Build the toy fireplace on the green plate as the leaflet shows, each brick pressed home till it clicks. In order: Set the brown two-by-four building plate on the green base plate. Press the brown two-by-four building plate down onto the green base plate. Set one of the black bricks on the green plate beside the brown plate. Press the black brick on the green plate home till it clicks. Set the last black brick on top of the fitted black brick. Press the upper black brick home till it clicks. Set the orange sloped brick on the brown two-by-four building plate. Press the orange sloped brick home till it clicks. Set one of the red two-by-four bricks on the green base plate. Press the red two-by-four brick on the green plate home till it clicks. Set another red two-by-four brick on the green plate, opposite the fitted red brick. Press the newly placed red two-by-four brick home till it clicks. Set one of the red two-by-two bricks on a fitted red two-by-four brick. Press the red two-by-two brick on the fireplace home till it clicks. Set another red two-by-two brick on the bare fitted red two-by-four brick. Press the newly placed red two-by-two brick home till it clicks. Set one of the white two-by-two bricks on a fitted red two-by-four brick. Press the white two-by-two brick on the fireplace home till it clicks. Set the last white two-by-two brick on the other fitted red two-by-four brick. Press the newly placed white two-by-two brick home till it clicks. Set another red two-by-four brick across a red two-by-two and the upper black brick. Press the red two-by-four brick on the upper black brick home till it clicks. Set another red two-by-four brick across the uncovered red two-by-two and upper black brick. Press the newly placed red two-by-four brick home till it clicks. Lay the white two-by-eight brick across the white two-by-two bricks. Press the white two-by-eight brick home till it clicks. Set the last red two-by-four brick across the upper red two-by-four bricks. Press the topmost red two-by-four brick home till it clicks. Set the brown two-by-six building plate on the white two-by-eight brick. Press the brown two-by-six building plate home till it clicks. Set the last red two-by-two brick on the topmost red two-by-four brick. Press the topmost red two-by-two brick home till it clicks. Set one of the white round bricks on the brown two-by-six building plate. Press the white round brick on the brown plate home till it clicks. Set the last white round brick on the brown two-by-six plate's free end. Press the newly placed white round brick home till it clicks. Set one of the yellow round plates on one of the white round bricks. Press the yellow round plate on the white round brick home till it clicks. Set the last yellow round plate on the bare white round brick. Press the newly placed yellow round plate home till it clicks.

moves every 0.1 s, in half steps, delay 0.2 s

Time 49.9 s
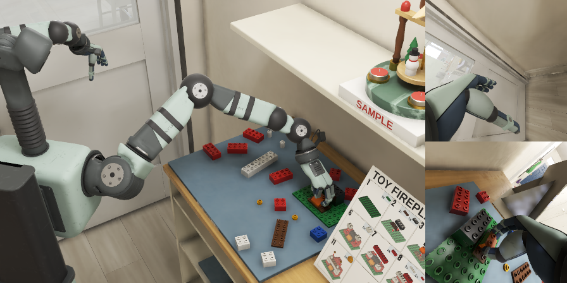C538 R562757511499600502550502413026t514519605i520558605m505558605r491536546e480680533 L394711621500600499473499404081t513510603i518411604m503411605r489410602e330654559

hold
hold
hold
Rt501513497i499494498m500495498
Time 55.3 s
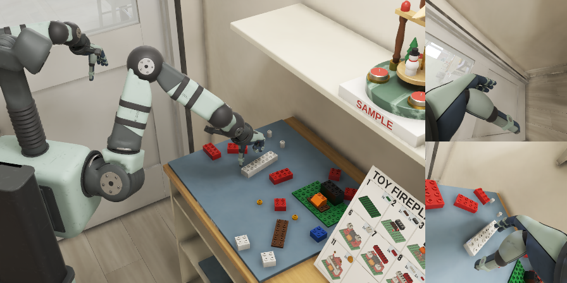C538 R513748551501600500554500584074t512496604i520583605m505582605r492534555e451654524 L394711621500600499473499404081t513510603i518411604m503411605r489410602e330654559

R415514571500406502500
R421512565500410502500
R428510557500420502500
R448506540500442500500
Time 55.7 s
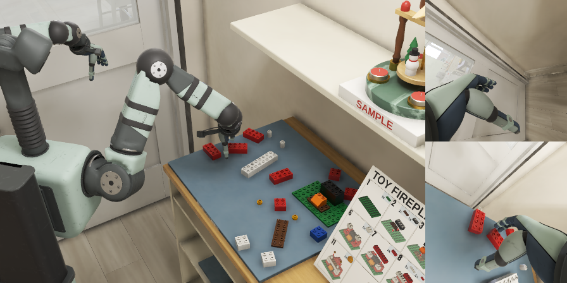C538 R495751566500600500486500599074t512496604i520583605m505582605r492534555e456656525 L394711621500600499473499404081t513510603i518411604m503411605r489410602e330654559

R466504524500464500500
R482502510500484500500
hold
R498498498500500500500
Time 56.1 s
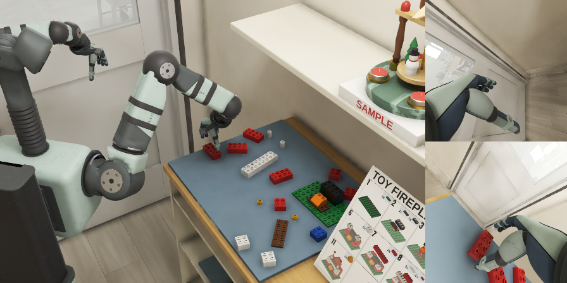C538 R485752575500600500449500586074t512496604i520583605m505582605r492534555e459660530 L394711621500600499473499404081t513510603i518411604m503411605r489410602e330654559

hold
hold
R500500500
R502502502
R502504502
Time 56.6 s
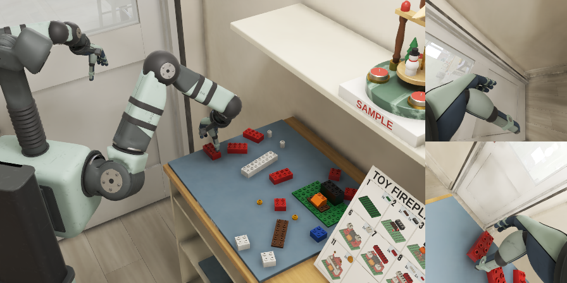C538 R485752575500600500449500586074t512496604i520583605m505582605r492534555e459661530 L394711621500600499473499404081t513510603i518411604m503411605r489410602e330654559

R502506502
R500518502
R498530500
R496530498
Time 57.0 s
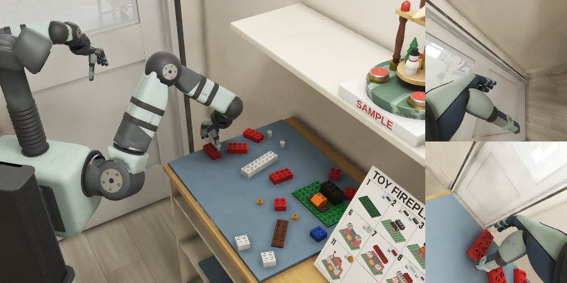C538 R486754576500600500449500586074t512496604i520583605m505582605r492534555e460662531 L394711621500600499473499404081t513510603i518411604m503411605r489410602e330654559

R498522498
R498510496500498500500
R498502498
hold
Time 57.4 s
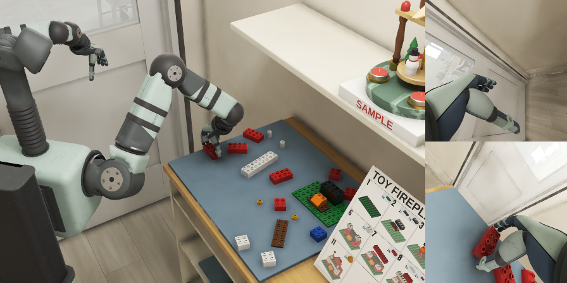C538 R486759576500600500449500586074t512496604i520583605m505582605r492534555e463665533 L394711621500600499473499404081t513510603i518411604m503411605r489410602e330654559

hold
Rt500503500i500498500m500498500
Rt500507500i500494500m500494500
Rt500510500i500491500m500491500
Rt500511500i500490500m500489500
Rt500503500i500495500m500495500
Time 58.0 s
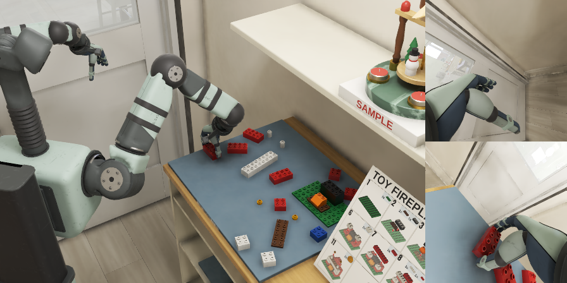C538 R486760576500600500448500586066t513500604i520579605m505579605r492534555e463665533 L394711621500600499473499404081t513510603i518411604m503411605r489410602e330654559

Rt500508500i500498500m500498500
Rt501517500i500495501m500496500r500500498
Rt501523499i499492500m500492499
R498496498i499491500r500500497
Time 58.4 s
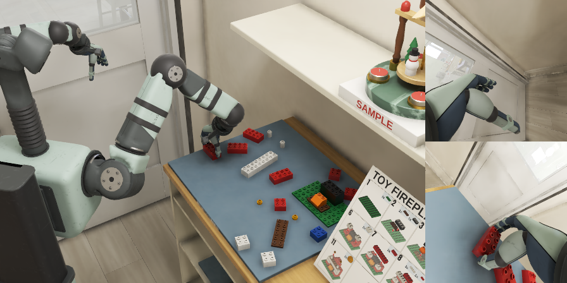C538 R486760576500600500448500586060t513502604i520575605m505575605r492534555e463665533 L394711621500600499473499404081t513510603i518411604m503411605r489410602e330654559

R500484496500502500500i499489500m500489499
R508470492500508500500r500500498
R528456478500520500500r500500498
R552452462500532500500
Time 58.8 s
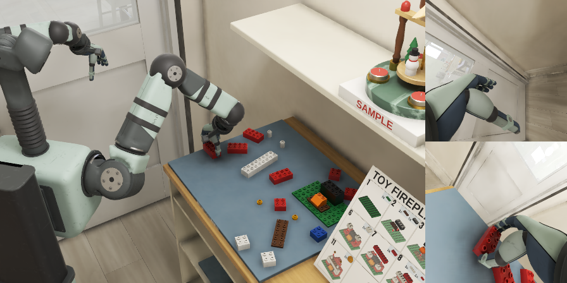C538 R487758575500600500449500586058t513504604i520575605m506575605r492534552e463665533 L394711621500600499473499404081t513510603i518411604m503411605r489410602e330654559

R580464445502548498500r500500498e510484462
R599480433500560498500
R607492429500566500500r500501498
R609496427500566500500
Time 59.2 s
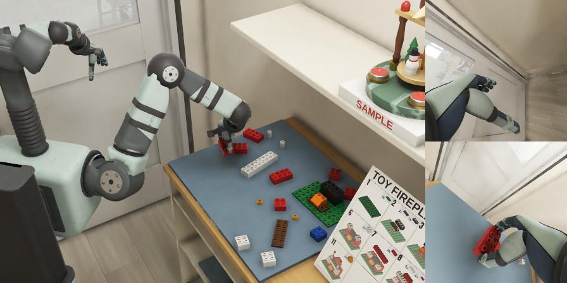C538 R501750566500600500476500597058t513504604i520575605m506575605r492534550e463660525 L394711621500600499473499404081t513510603i518411604m503411605r489410602e330654559

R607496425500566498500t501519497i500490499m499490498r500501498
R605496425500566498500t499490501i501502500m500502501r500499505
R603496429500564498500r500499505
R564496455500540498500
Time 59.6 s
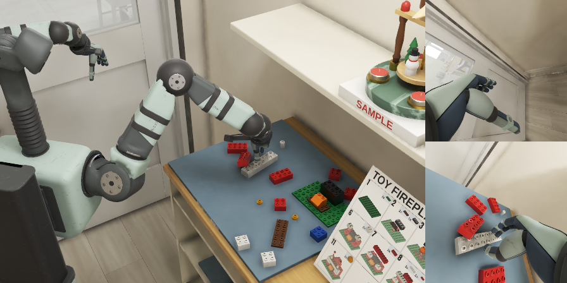C538 R525750550499600500526500596025t514525603i519563605m505564604r492535548e469660517 L394711621500600499473499404081t513510603i518411604m503411605r489410602e330654559

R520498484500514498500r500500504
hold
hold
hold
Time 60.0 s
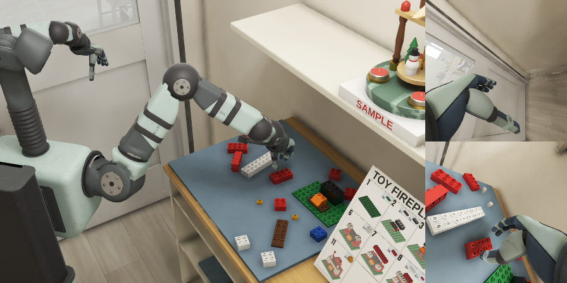C538 R537750542499600501549500587045t512511605i520568606m505568605r492534554e472661513 L394711621500600499473499404081t513510603i518411604m503411605r489410602e330654559

hold
R498496498t500498500i500502500m500502500
R498494498t500495500i500505500m500505500
Rt500491500i500508500m500508500
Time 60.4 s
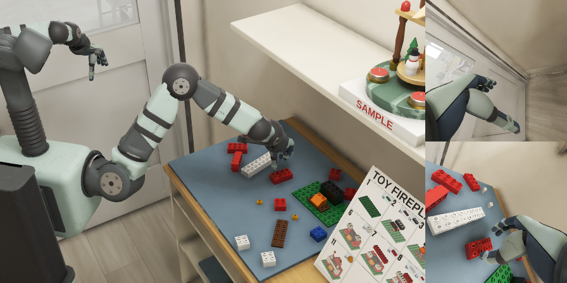C538 R536750543500600500549500587045t512511605i520568606m505568605r492534556e472661514 L394711621500600499473499404081t513510603i518411604m503411605r489410602e330654559

R496494502t500489500i500510500m500510500
R488494512t501488500i500511500m500511500
R476498526500502500500t501489499i500511499m500512500
R458500554t500491499i500509499m500510500
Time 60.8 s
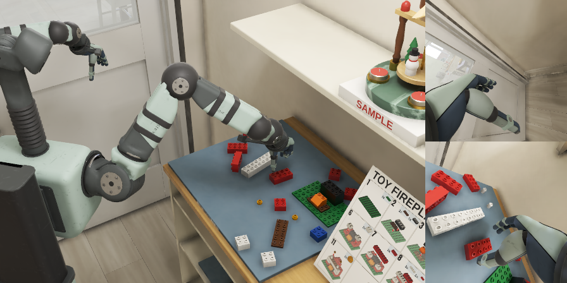C538 R536749543500600500549500587065t512501605i520578606m506578606r492534556e472661514 L394711621500600499473499404081t513510603i518411604m503411605r489410602e330654559

R441500579500504500500
R435500589t500497499
R437500585500504500500
R453498560
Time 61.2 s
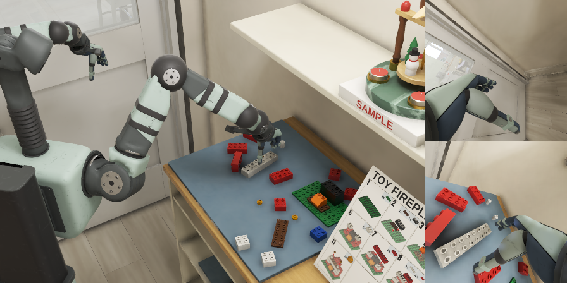C538 R527749557500600500551500586081t512490604i520589604m506589606r492534556e465659521 L394711621500600499473499404081t513510603i518411604m503411605r489410602e330654559

R470498536
R486498516500500500500
hold
hold
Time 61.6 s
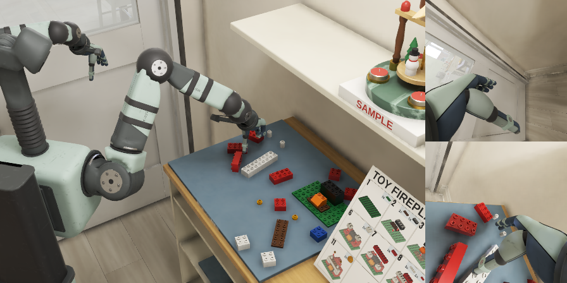C538 R518749569500600500552500585081t513490603i520589604m506589606r492534556e456658529 L394711621500600499473499404081t513510603i518411604m503411605r489410602e330654559

R498498498
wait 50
Ri498500500m499491500
Ri496500500m498472494
Ri494500500m499455476
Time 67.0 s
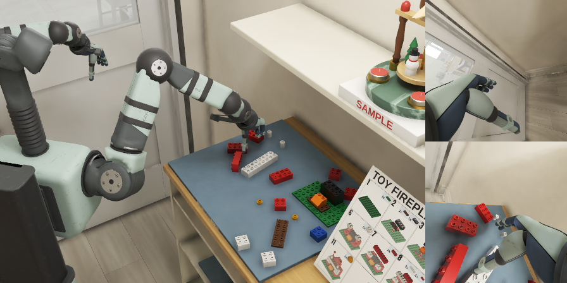C538 R518749569500600500552500585081t513490603i520589604m506589606r492534556e455658529 L394711621500600499473499404081t513510603i518411604m503411605r489410602e330654559

Ri494500500m500459463
Ri498500500m500476467
Ri498501499m500492479
Rm501498491
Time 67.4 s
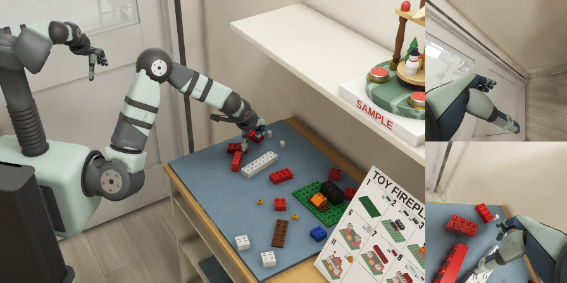C538 R518749569500600500552500585064t513490603i515588604m505545584r492534556e455658529 L394711621500600499473499404081t513510603i518411604m503411605r489410602e330654559

hold
hold
Rm500500499
hold
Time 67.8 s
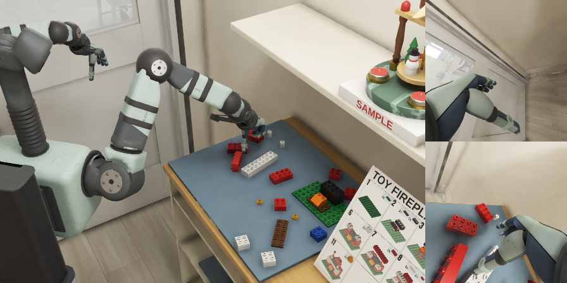C538 R518749569500600500552500585059t513489603i513586605m505537563r492534556e455658529 L394711621500600499473499404081t513510603i518411604m503411605r489410602e330654559

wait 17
R490498494498496494500t500506501i499498500
R482498488494490486500t500509502i500496501
R468498478488480476500t500516503i500489502m500500498r500500498
R456498472484472466500t500501500i500502499m500499500r500500499
R452498468484470460500t500506501i500499500m500500499
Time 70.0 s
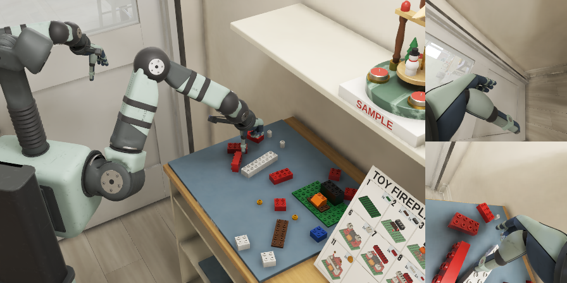C538 R517749568505600498549500587052t513494604i513581606m505537563r492534556e453658530 L394711621500600499473499404081t513510603i518411604m503411605r489410602e330654559

R454498466486470460500t500511501i500494501m500500498r500500498
R466498474490476472500t500496499i500507498m500500501r500500501
R478500482494486482500t500500499i500505499m500500501r500500501
R490502490t500504500i500499500m500500498r500500499
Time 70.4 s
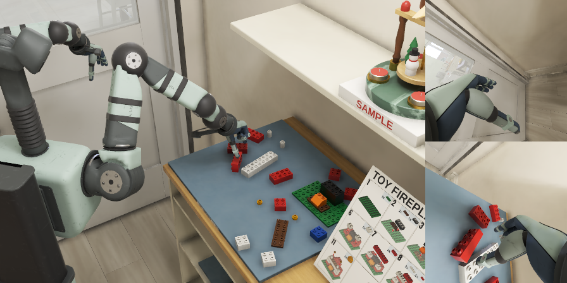C538 R509749562530595491531499595042t513501606i513575607m505537562r492534554e439656533 L394711621500600499473499404081t513510603i518411604m503411605r489410602e330654559

R496502498500498498500t500494499i500507498m500500501r500500501
R498502500m500500501
R498502498
hold
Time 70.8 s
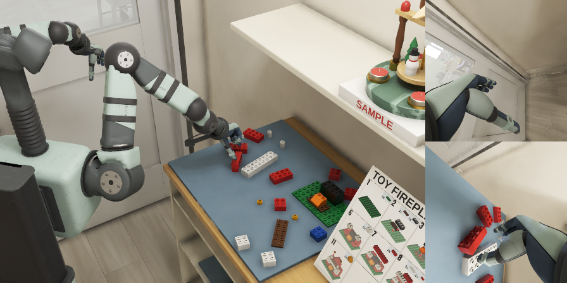C538 R505749559542591491522500598037t513505606i513573608m505537560r492534554e436656533 L394711621500600499473499404081t513510603i518411604m503411605r489410602e330654559

hold
hold
R498504500
R498510500
R498512498
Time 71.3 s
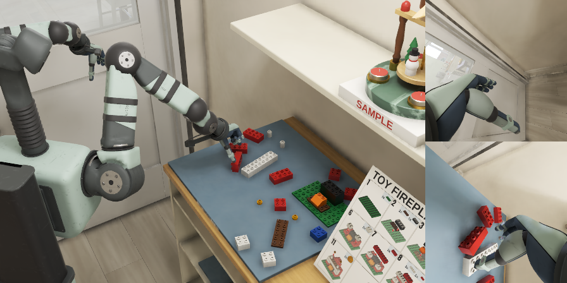C538 R505749559541591491522500598049t513496604i513579607m505537562r492534556e436656533 L394711621500600499473499404081t513510603i518411604m503411605r489410602e330654559

R498512498
R498522498
R498532498
R498530498
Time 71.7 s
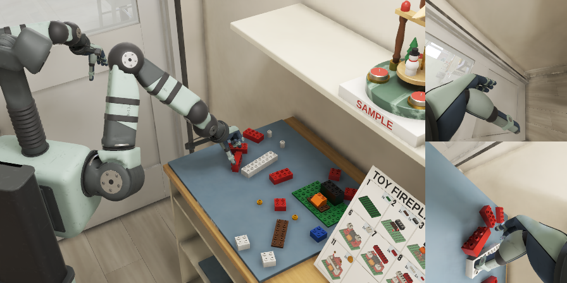C538 R505752559541591491522500598050t513496604i513579607m505537562r492534556e438657534 L394711621500600499473499404081t513510603i518411604m503411605r489410602e330654559

R498522498
R498514498
R498508498i500503498
R498502498
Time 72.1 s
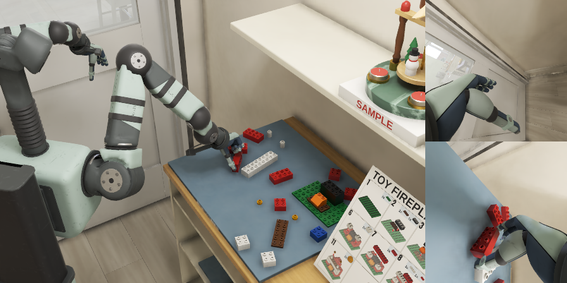C538 R505758560541591491522500598050t513496604i513580607m505537562r492534556e442659537 L394711621500600499473499404081t513510603i518411604m503411605r489410602e330654559

Ri500504498
Ri500505497
hold
Rt500502500i500503498
